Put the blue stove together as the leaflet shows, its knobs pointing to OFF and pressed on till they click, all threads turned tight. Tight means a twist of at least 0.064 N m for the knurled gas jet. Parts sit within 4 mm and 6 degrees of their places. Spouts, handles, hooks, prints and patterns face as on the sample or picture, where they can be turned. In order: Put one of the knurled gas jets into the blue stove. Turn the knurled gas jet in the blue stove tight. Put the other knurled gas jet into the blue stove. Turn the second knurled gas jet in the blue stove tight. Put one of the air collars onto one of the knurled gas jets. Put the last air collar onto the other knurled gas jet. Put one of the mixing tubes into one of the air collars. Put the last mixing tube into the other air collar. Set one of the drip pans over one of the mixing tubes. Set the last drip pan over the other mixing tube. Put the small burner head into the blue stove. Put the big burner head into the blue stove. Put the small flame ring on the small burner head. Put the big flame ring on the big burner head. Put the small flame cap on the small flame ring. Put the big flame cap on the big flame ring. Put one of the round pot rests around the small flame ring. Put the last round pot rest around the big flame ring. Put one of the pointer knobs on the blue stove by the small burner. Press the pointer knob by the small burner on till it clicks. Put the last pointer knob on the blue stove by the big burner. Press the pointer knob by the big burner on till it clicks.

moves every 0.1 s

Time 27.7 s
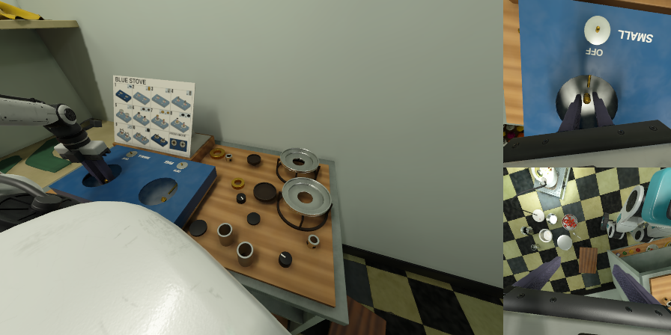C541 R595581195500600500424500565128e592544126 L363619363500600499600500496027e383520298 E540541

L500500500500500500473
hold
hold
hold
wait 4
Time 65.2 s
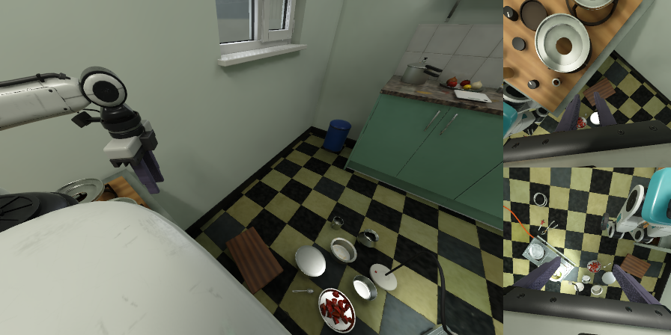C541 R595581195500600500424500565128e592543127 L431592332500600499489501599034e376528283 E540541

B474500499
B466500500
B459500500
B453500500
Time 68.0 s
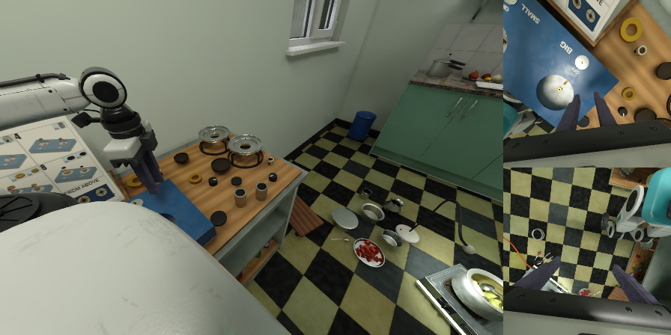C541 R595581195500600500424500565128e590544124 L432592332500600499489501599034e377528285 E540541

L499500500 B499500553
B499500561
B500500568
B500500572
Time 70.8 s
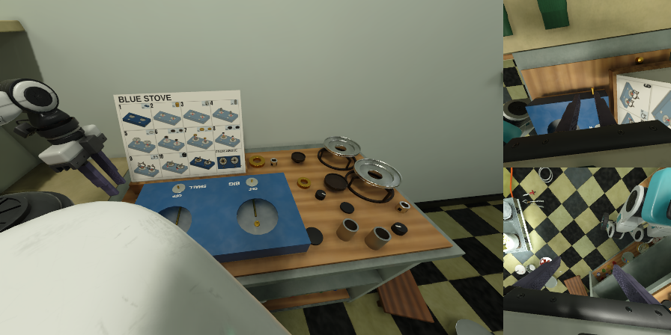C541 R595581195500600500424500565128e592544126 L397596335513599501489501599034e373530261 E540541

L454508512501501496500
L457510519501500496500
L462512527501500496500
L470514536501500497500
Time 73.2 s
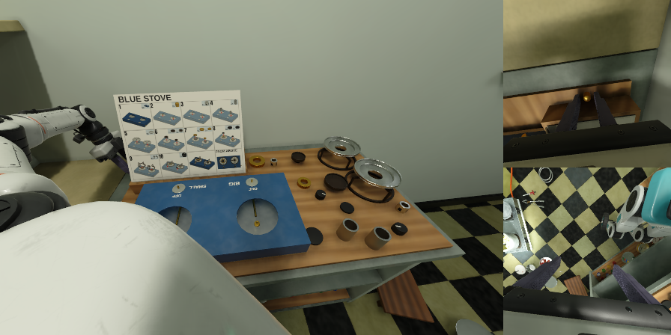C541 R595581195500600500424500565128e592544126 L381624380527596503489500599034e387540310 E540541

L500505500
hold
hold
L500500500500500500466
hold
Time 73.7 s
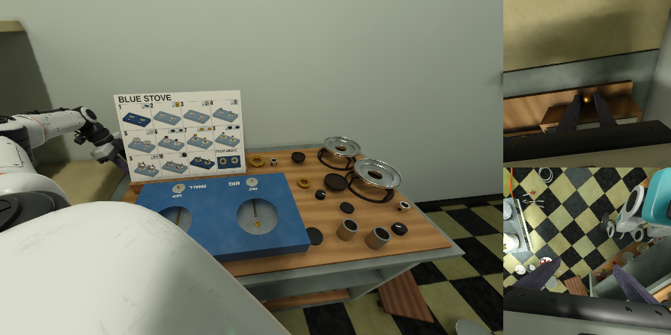C541 R595581195500600500424500565128e592544126 L381625380527596503489500599034e388540310 E540541

hold
hold
hold
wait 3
L498494500
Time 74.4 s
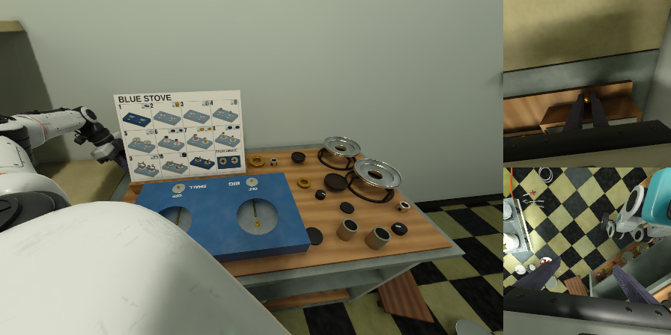C541 R595581195500600500424500565128e592544126 L381625380527596503489500599017e388540310 E540541

L494487499
L489477496
L487469491
L489470476
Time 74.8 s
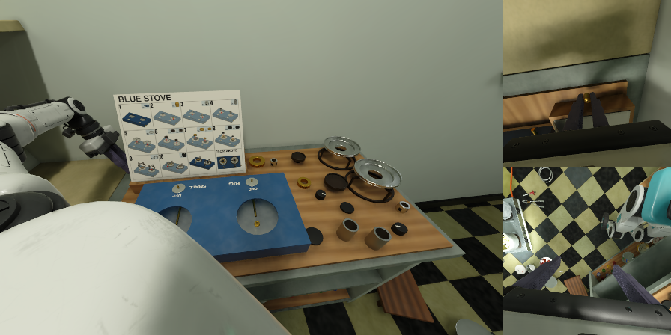C541 R595581195500600500424500565128e592544126 L377617379526596503489500599017e385539307 E540541

L494474461e473498452
L498478453
L501482451
L506484451
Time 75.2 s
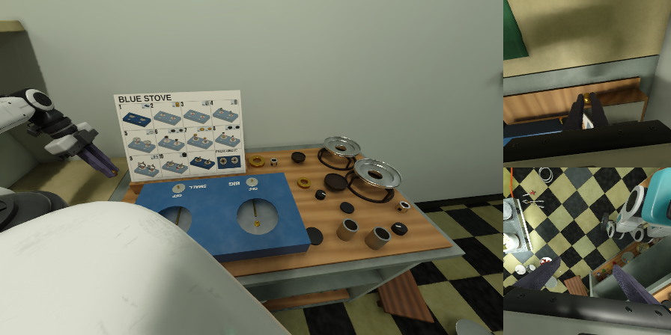C541 R595581195500600500424500565128e592544126 L374605359525597504489499599017e375538284 E540541

L512485453
L521486456
L530487461
L539489469
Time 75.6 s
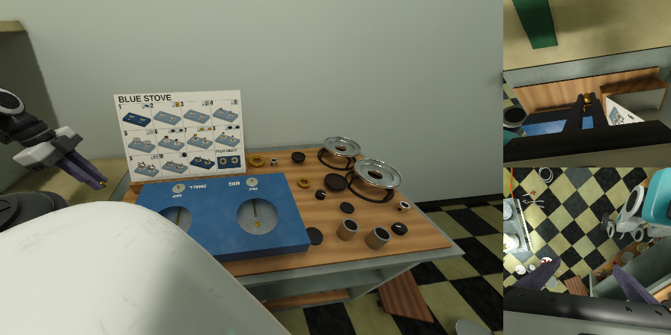C541 R595581195500600500424500565128e592544126 L383599340525597504489499599017e372535263 E540541

L547492478
L551495487
L553498493e500500501
L554499497e499502508
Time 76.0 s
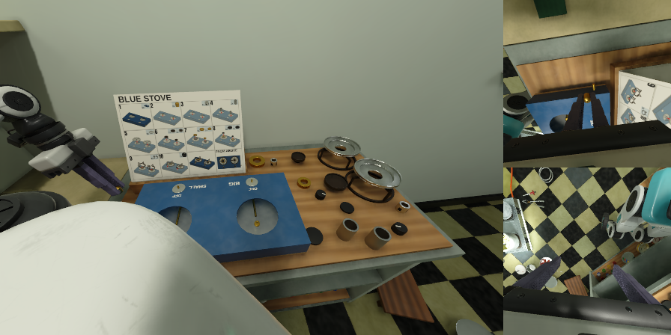C541 R595581195500600500424500565128e592544126 L404596333525597503489500599017e373534257 E540541

L554499499
L553499500
L552499500
L548499500
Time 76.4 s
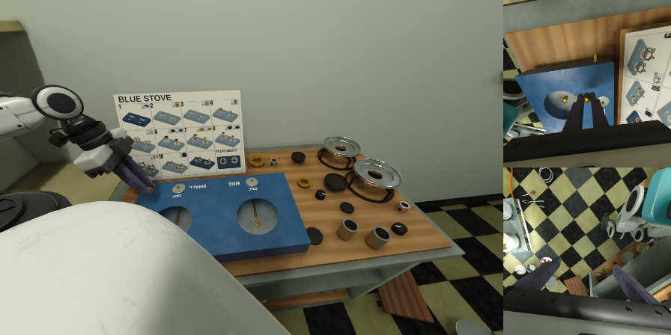C541 R595581195500600500424500565128e592544126 L424596332526597503489500599017e372533265 E540541

L542499500
L530499500
L518500500e501505513
L508500500e500505505
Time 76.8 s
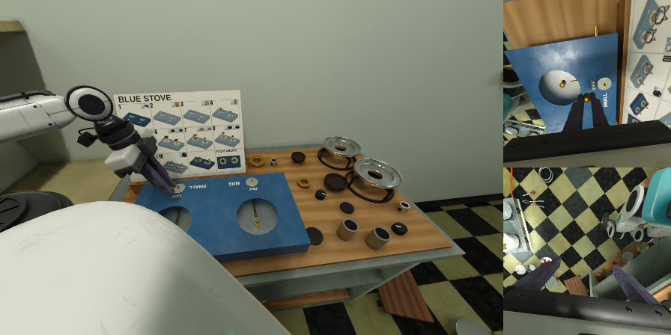C541 R595581195500600500424500565128e591544126 L440595332526597503490500599017e373533274 E540541

Le500499500
hold
hold
B500500499
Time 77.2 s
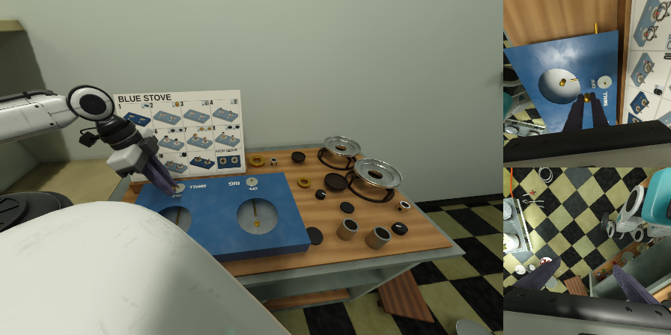C541 R595580195500600500424500565128e592544126 L442595332527596503490500599017e373532275 E540541

B500500494
B500500484
B500500472
R500500499 L501500500 B500500461
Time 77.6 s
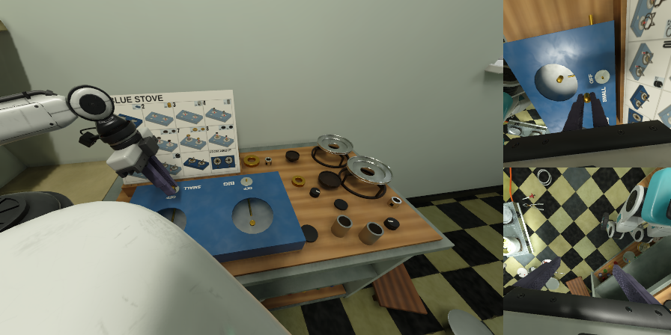C541 R595580195500600500424500565128e592544126 L442595332527596503490500599017e373532274 E540541

B500500451
L501500501 B500500443
B500500436
R500500499 L501499500 B500500430
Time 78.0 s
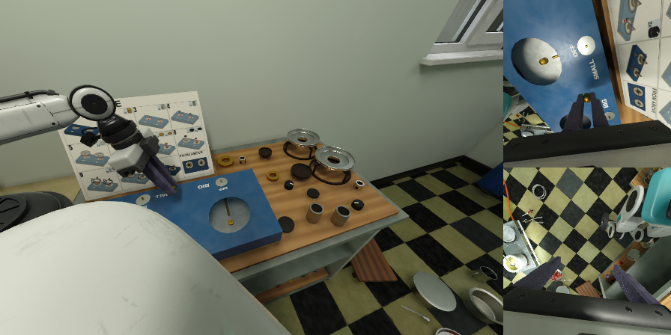C541 R595580195500600500424500565128e591544126 L442595332527596502490500599017e373532275 E540541

B500500427
B500500425
B500500425
B500500427
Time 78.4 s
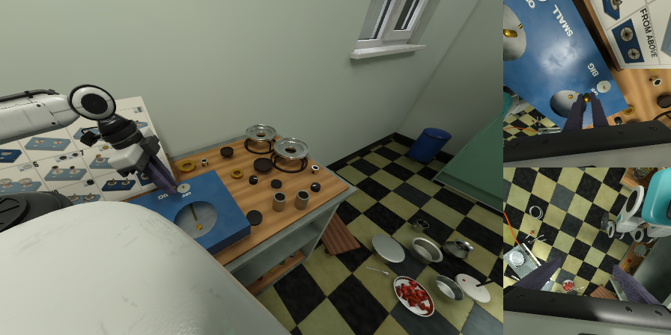C541 R595580194500600500424500565128e588544123 L442595332526596502490500599017e375532279 E540541

B500500431
B500500436
B500500443
B500500451
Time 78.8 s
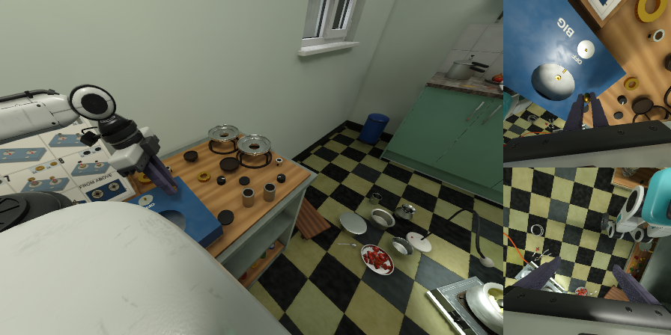C541 R595580194500600500424500565128e591544126 L442595332526596502490500599017e373532275 E540541

R500500501 L499500500 B500500461
B500500472
B500500483
R500500501 L499500500
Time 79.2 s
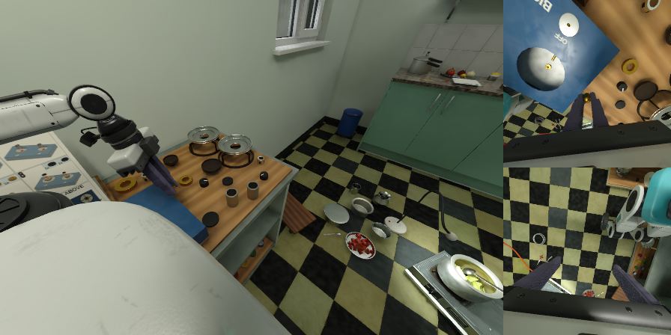C541 R595580195500600500424500565128e591544126 L442595332526596502490500599017e373532275 E540541

B505500499
B512500501
B521500500
B529500500
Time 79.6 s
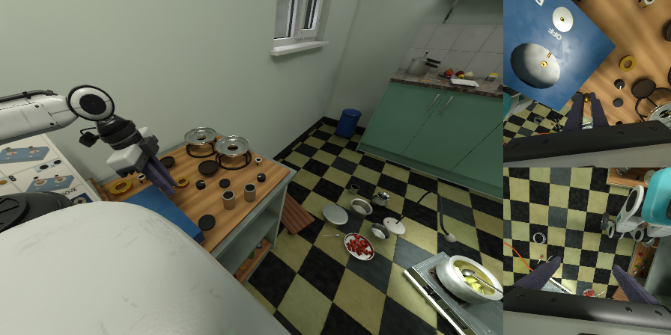C541 R595580195500600500424500565128e592544126 L442595332527596503489500599017e373532275 E540541

B536500500
B542500500
B548500499
B554500499
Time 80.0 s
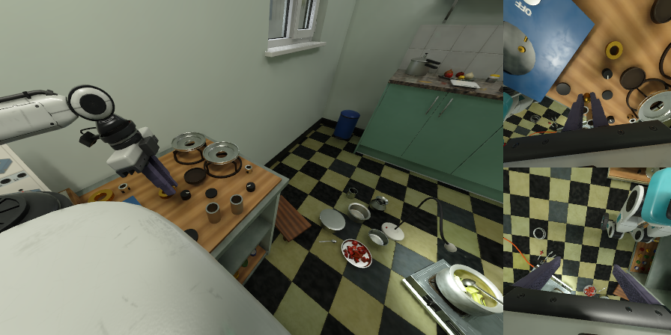C541 R595580195500600500424500565128e592544126 L442595332527596503490500599017e373532275 E540541

B559500500
B562500500
B565500500
B567500500
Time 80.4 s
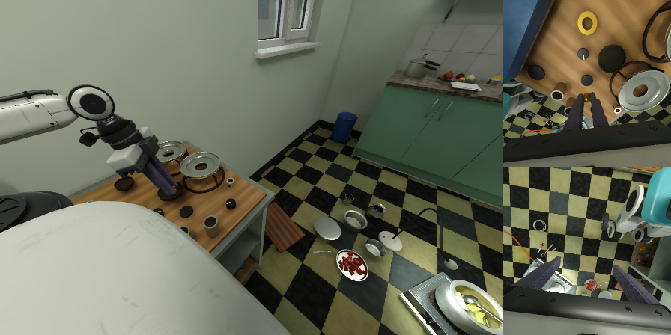C541 R595580195500600500424500565128e592544126 L442595332527596503490500599017e373532275 E540541

B568500500
B569500500
B568500500
B566500500
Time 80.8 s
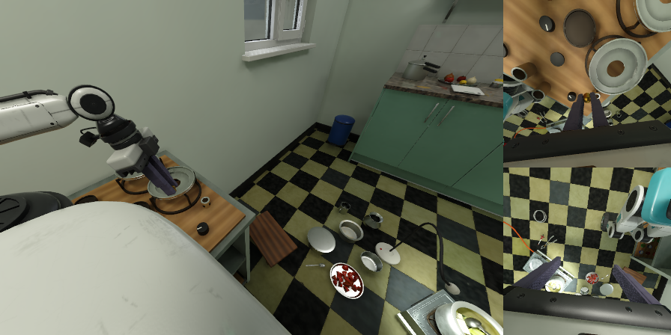C541 R595580195500600500424500565128e592543126 L442595332527596503490500599017e373532275 E540541

B563500500
B559500500
B555500500
B550500500
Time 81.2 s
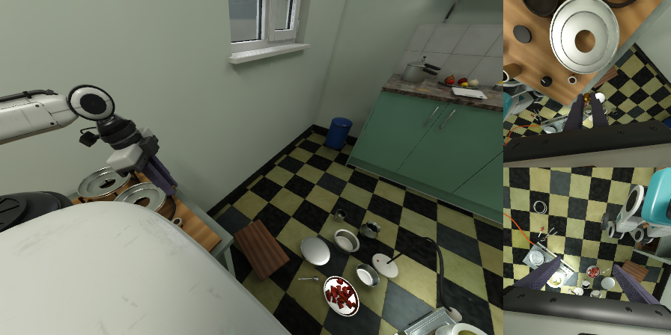C541 R595580195500600500424500565128e592543126 L442595332526596502490500599017e373532275 E540541

B544500500
B537500500
B530500500
B523500500
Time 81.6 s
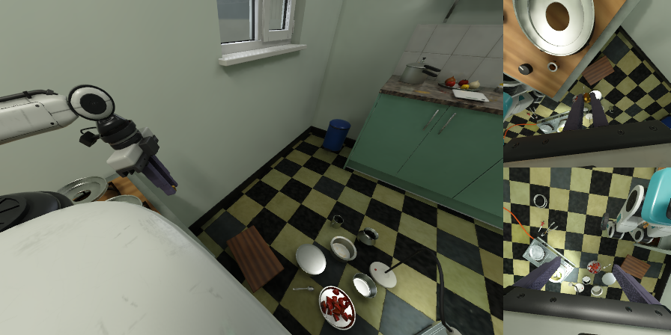C541 R595580195500600500424500565128e592543126 L442595332526596502490500599017e373532275 E540541

B515500500
B507500500
B501500502
B499500509
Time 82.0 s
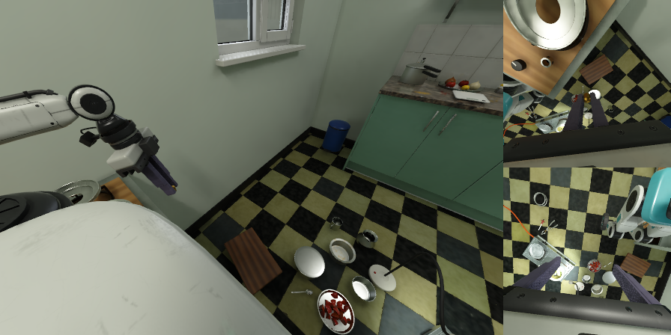C541 R595580195500600500424500565128e592543126 L442595332526596502490500599017e373532275 E540541

B500500518
B501500526
L500500500 B501500534
L499500499 B500500542
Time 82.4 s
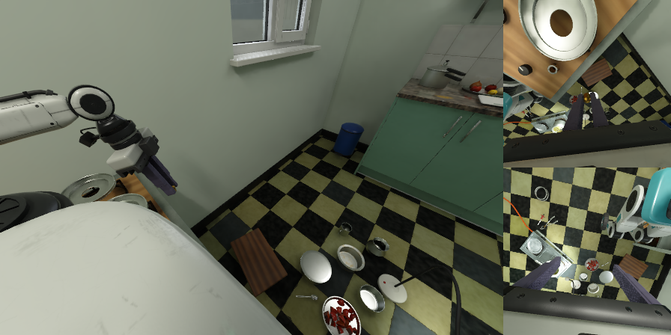C541 R595580195500600500424500565128e592543126 L442595332527596503490500599017e373532275 E540541

R500500500 B500500549
R500500501 B500500555
B500500561
B500500566
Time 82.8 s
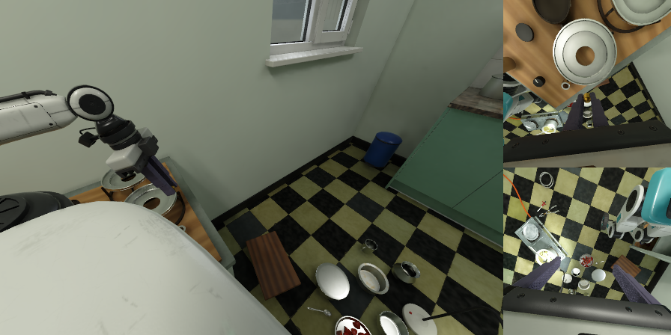C541 R595580195500600500424500565128e594543129 L442595332527596503490500599017e372532271 E540541

L499500500 B500500570
B500500574
B500500577
B500500579
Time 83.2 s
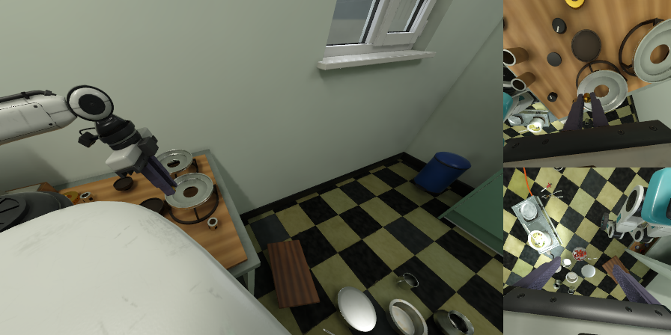C541 R595580195500600500424500565128e592543127 L441595332527596503490500599017e373532274 E540541

B500500580
B500500580
B500500579
B500500577
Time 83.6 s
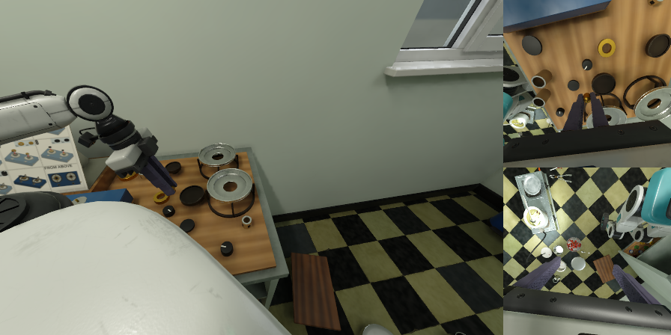C541 R595580195500600500424500565128e592543127 L441595332527596503490500599017e373532274 E540541

B500500574
B500500571
B500500567
B500500562
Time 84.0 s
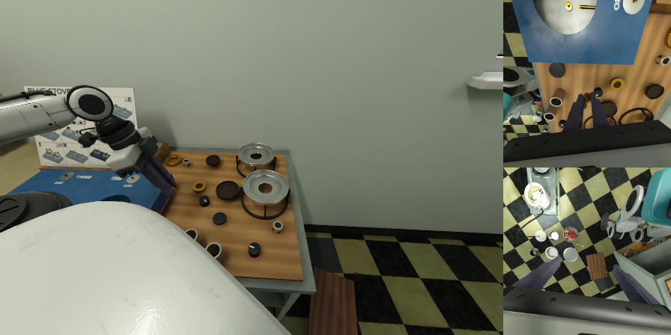C541 R595580195500600500424500565128e592543127 L441595332527596503490500599017e373532274 E540541

B500500557
B500500550
B500500543
L501500500 B500500536
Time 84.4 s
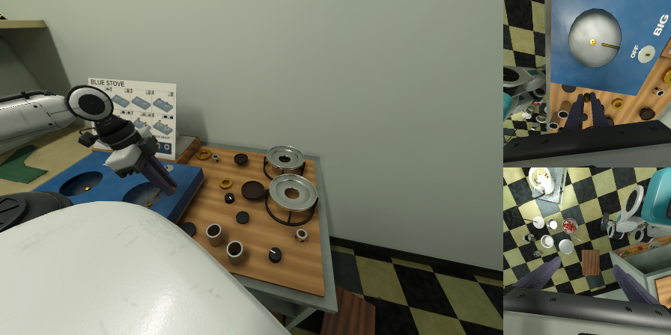C541 R595580195500600500424500565128e592543127 L441595332527596503490500599017e373532274 E540541

B500500528
R500500499 B500500520
B500500511
R500500499 L501500500
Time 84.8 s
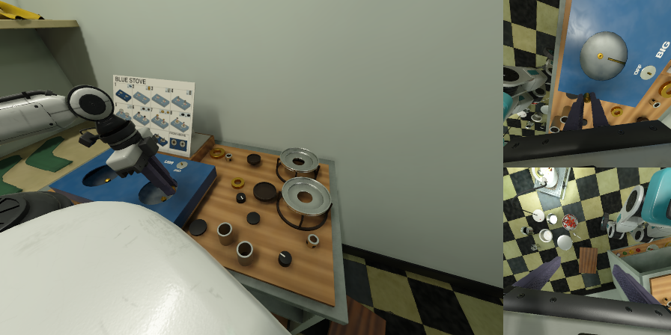C541 R595580195500600500424500565128e592543127 L442595332527596503490500599017e373532274 E540541

hold
hold
hold
L495500503500498500500
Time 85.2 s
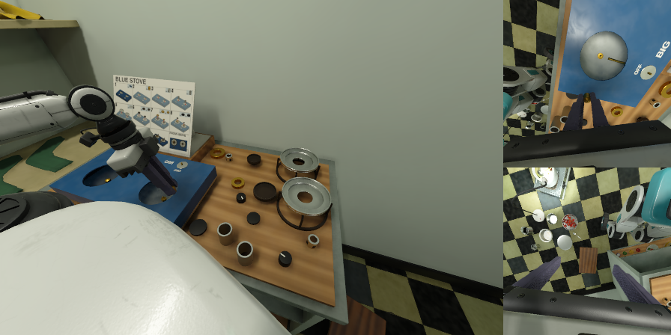C541 R595580195500600500424500565128e592544126 L442595332527596503490500599017e373532275 E540541

L489501506500495500500
L480502511500491500500
L471504516500487500500
L465509520500485500500
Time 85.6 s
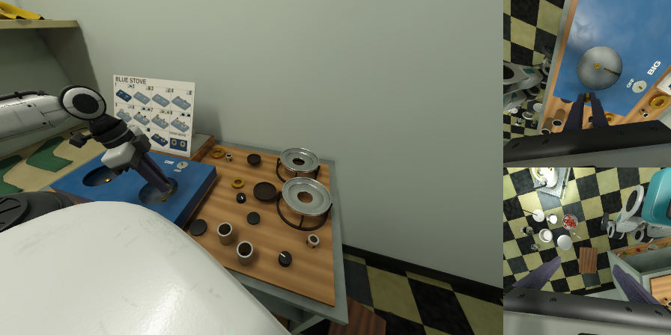C541 R595580195500600500424500565128e592544126 L433596337526596506476501597017e373531271 E540541

L464516520501485501500e499503491
L475527514501489501500e500504498
L488533507e500501501
L496527502500498501500e500502503
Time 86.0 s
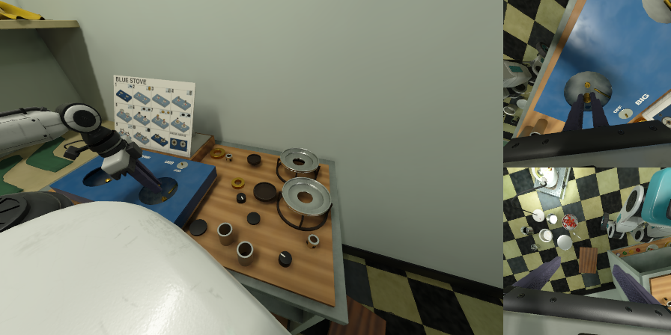C541 R595580195500600500424500565128e592544126 L422607343525596510461500592017e373532270 E540541

L499517500
L501510500
L500506500
hold
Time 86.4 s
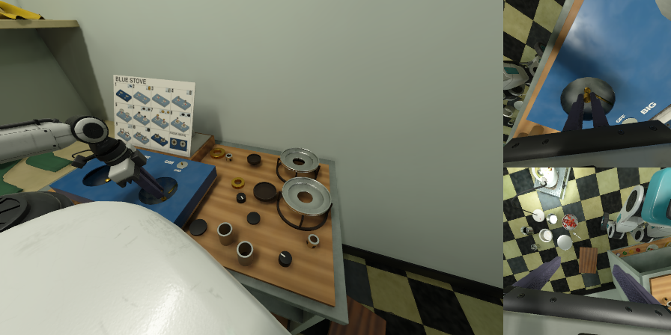C541 R595580195500600500424500565128e592544126 L422613343524597510460500592017e373533271 E540541

hold
hold
L500503501
L500506501
L500506501
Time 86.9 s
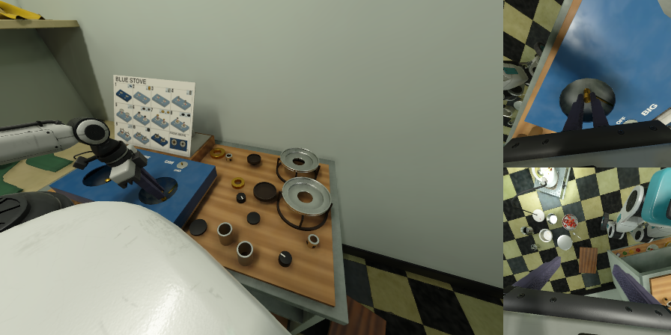C541 R595580195500600500424500565128e592544126 L422614344524597510460500592017e373533271 E540541

L500506500
L500506500
L500506500
hold
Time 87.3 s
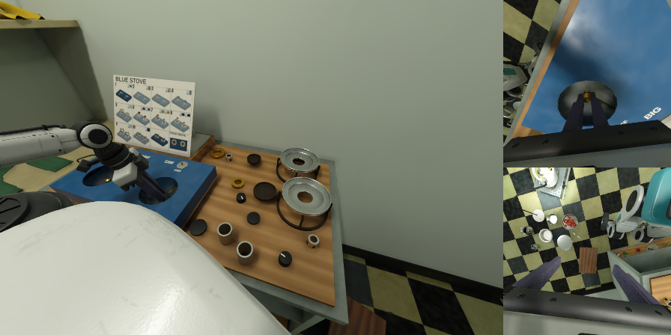C541 R595580195500600500424500565128e592543126 L422617344524596510460500592017e373533272 E540541

L500502500
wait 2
L500502500500500500510
L500502500500500500509
L500502500499500502500
L500502500498500504500
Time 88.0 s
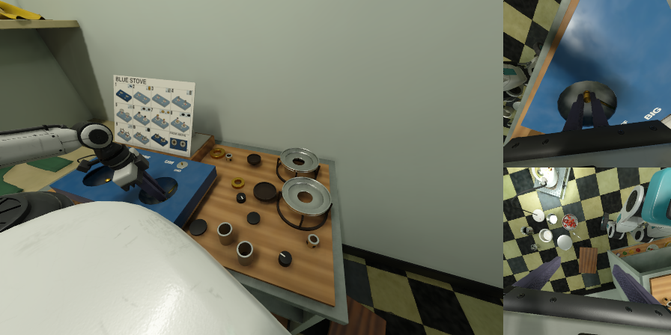C541 R595580195500600500424500565128e592544126 L422617344523597510460500592017e373533273 E540541

L500503500497500507500
L500501500496500510500
L500500500495500512500
L500501500495500512500
